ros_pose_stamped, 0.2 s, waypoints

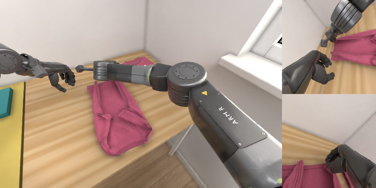R 728 40 44, 32 -2 -95, 93 -20 32, 0, tips 15 47 121, 22 56 125, 4 55 124, -13 50 122, -27 52 109. L 590 212 114, 4 -2 -100, -83 56 -4, 25, tips 15 -26 124, 21 -67 125, 4 -67 125, -12 -68 121, -28 -69 110. Base. Camera 164 -14 480, 67 -15 -73, -18 -98 3
right_pose: {position: {x: 0.7282, y: 0.0402, z: 0.0437}, orientation: {x: 0.767, y: 0.621, z: 0.119, w: 0.111}}
right_gripper: {position: 0.0000}
right_thumb: {thumb_x: 0.0151, thumb_y: 0.0466, thumb_z: 0.1215}
right_index: {index_x: 0.0218, index_y: 0.0564, index_z: 0.1255}
right_middle: {middle_x: 0.0037, middle_y: 0.0550, middle_z: 0.1245}
right_ring: {ring_x: -0.0130, ring_y: 0.0505, ring_z: 0.1216}
right_little: {little_x: -0.0274, little_y: 0.0521, little_z: 0.1091}
left_pose: {position: {x: 0.5904, y: 0.2118, z: 0.1136}, orientation: {x: -0.468, y: 0.883, z: -0.017, w: 0.013}}
left_gripper: {position: 0.0254}
left_thumb: {thumb_x: 0.0153, thumb_y: -0.0264, thumb_z: 0.1242}
left_index: {index_x: 0.0209, index_y: -0.0667, index_z: 0.1254}
left_middle: {middle_x: 0.0044, middle_y: -0.0670, middle_z: 0.1249}
left_ring: {ring_x: -0.0124, ring_y: -0.0677, ring_z: 0.1213}
left_little: {little_x: -0.0278, little_y: -0.0689, little_z: 0.1097}
base: {forward: 0.0000, left: 0.0000, turn_left: 0.000}

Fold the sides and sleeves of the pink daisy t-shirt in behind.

right_pose: {position: {x: 0.7264, y: 0.0463, z: 0.0348}, orientation: {x: 0.781, y: 0.601, z: 0.111, w: 0.128}}
right_thumb: {thumb_x: 0.0176, thumb_y: 0.0627, thumb_z: 0.1139}
right_index: {index_x: 0.0204, index_y: 0.0429, index_z: 0.1203}
right_middle: {middle_x: 0.0043, middle_y: 0.0491, middle_z: 0.1216}
right_ring: {ring_x: -0.0130, ring_y: 0.0508, ring_z: 0.1216}
right_little: {little_x: -0.0270, little_y: 0.0528, little_z: 0.1091}
left_pose: {position: {x: 0.5902, y: 0.2116, z: 0.1134}, orientation: {x: -0.468, y: 0.883, z: -0.017, w: 0.013}}
left_gripper: {position: 0.0257}
left_thumb: {thumb_x: 0.0155, thumb_y: -0.0264, thumb_z: 0.1242}
left_index: {index_x: 0.0208, index_y: -0.0667, index_z: 0.1250}
left_middle: {middle_x: 0.0044, middle_y: -0.0671, middle_z: 0.1249}
left_little: {little_x: -0.0270, little_y: -0.0684, little_z: 0.1097}
base: {forward: -0.0001, left: 0.0000, turn_left: 0.000}
